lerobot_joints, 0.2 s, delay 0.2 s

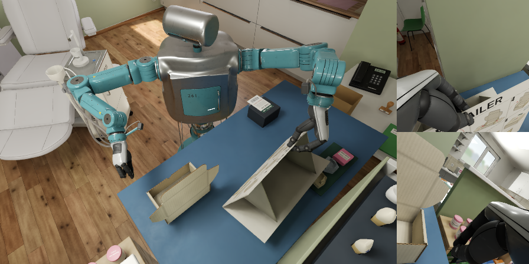R joints 102 75 -91 122 46 -50 69, 562 -301 141, 34 16 -93, 94 -6 34, 0, tips 14 39 125, 18 50 125, 6 43 73. L joints 132 41 -98 67 104 -80 78, 627 248 336, 5 -62 -78, -77 -52 37, 0, tips 13 -39 124, 18 -51 124, 2 -51 125. Torso joints 259. Base. Camera 998 -29 898, -63 0 -77, 7 100 -6
{"right_j1.pos": 102.1, "right_j2.pos": 75.1, "right_j3.pos": -91.3, "right_j4.pos": 121.8, "right_j5.pos": 45.8, "right_j6.pos": -50.3, "right_j7.pos": 68.9, "right_grip.pos": 0, "right_thumb_x.pos": 14.4, "right_thumb_y.pos": 38.7, "right_thumb_z.pos": 124.5, "right_index_x.pos": 17.8, "right_index_y.pos": 50.1, "right_index_z.pos": 125.2, "right_middle_x.pos": 6.0, "right_middle_y.pos": 43.3, "right_middle_z.pos": 72.6, "left_j1.pos": 132.4, "left_j2.pos": 41.2, "left_j3.pos": -98.1, "left_j4.pos": 67.2, "left_j5.pos": 103.7, "left_j6.pos": -79.8, "left_j7.pos": 78.0, "left_grip.pos": 0, "left_thumb_x.pos": 12.8, "left_thumb_y.pos": -39.2, "left_thumb_z.pos": 124.1, "left_index_x.pos": 18.1, "left_index_y.pos": -51.3, "left_index_z.pos": 124.2, "left_middle_x.pos": 1.6, "left_middle_y.pos": -50.9, "left_middle_z.pos": 125.3, "t1.pos": 258.6, "forward.pos": 0.0, "left.pos": 0.0, "turn_left.pos": 0.0}

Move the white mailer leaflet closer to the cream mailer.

{"right_j1.pos": 102.2, "right_j2.pos": 75.2, "right_j3.pos": -91.3, "right_j4.pos": 122.1, "right_j5.pos": 45.8, "right_j6.pos": -50.4, "right_j7.pos": 69.0, "right_grip.pos": 0, "right_thumb_x.pos": 15.3, "right_thumb_y.pos": 42.6, "right_thumb_z.pos": 123.6, "right_index_x.pos": 16.9, "right_index_y.pos": 51.8, "right_index_z.pos": 125.4, "right_middle_x.pos": 6.0, "right_middle_y.pos": 43.4, "right_middle_z.pos": 73.0, "left_j1.pos": 132.6, "left_j2.pos": 41.3, "left_j3.pos": -98.1, "left_j4.pos": 67.3, "left_j5.pos": 103.7, "left_j6.pos": -80.0, "left_j7.pos": 78.0, "left_grip.pos": 0, "left_thumb_x.pos": 16.2, "left_thumb_y.pos": -68.2, "left_thumb_z.pos": 110.2, "left_index_x.pos": 19.8, "left_index_y.pos": -35.1, "left_index_z.pos": 116.5, "left_middle_x.pos": 5.2, "left_middle_y.pos": -40.6, "left_middle_z.pos": 118.9, "t1.pos": 258.6, "forward.pos": 62.8, "left.pos": -91.6, "turn_left.pos": -0.1}
